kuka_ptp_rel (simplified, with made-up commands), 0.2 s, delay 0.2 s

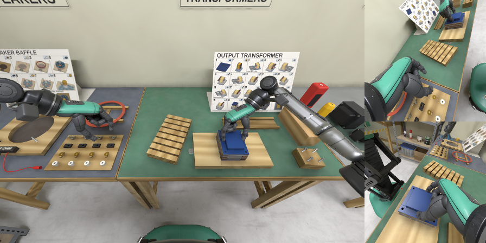R joints 51 43 -44 79 102 -99 -53, 433 -199 88, -43 0 -90, 0 100 0, 40, tips 15 8 124, 15 83 126, 6 44 67, -10 42 59, -22 40 54. L joints 8 57 7 120 85 -83 -15, 402 264 165, -12 -12 -99, -71 70 1, 26, tips 15 -18 125, 15 -75 126, 6 -43 74, -10 -40 66, -22 -39 60. Torso joints 283. Base. Head 0 42. Camera 120 0 517, 68 0 -73, 0 -100 0

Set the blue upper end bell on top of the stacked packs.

R: PTP_REL {A1 -0.06, A2 -0.02, A3 -0.01, A4 -0.06, A5 -0.04, A6 0.04, A7 -0.09}
R: GRIP(43.6)
R: SET_thumb({thumb_x -0.4, thumb_y -8.1, thumb_z 0.0})
R: SET_index({index_x -0.5, index_y 7.8, index_z 0.1})
L: PTP_REL {A1 0.07, A2 0.00, A3 -0.07, A4 -0.02, A5 -0.01, A6 0.00, A7 0.02}
L: GRIP(25.8)
